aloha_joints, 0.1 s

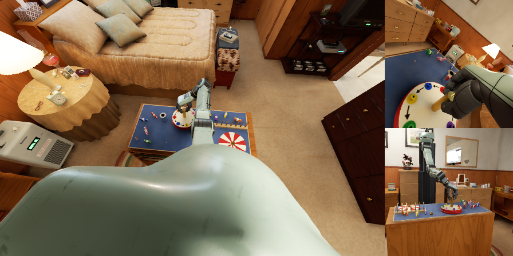R joints -16 41 47 41 -94 -99, 596 296 899, -2 7 -100, -44 90 7, 18, tips 20 36 149, 31 72 150, 8 73 150, -14 52 67. Torso joints 732. Base. Head 21 62. Camera 69 24 1696, 45 17 -88, 37 -93 0
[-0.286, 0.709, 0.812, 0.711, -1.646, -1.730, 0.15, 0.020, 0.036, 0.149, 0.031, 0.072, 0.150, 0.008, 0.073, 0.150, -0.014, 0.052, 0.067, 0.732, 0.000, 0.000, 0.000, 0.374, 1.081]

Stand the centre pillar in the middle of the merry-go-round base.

[-0.279, 0.640, 0.945, 0.719, -1.622, -1.609, 0.03, 0.021, 0.053, 0.144, 0.030, 0.064, 0.148, 0.008, 0.062, 0.145, -0.014, 0.052, 0.067, 0.732, 0.000, 0.000, 0.000, 0.372, 1.081]
